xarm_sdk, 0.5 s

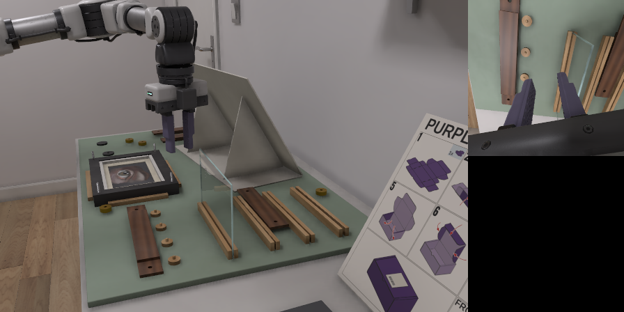R 550 -444 182, -2 1 -100, 100 -4 -2, 30. Base. Camera 61 -1201 456, 60 73 -32, 76 -65 -4
arm.set_servo_cartesian([550.4, -443.9, 181.7, -178.7, -0.5, 87.6])
arm.set_gripper_position(230)
base.move(0.0, 0.0, 0.0)

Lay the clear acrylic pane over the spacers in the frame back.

arm.set_servo_cartesian([547.6, -505.0, 208.5, -178.7, 0.1, 68.9])
base.move(0.0, -0.2, 0.0)
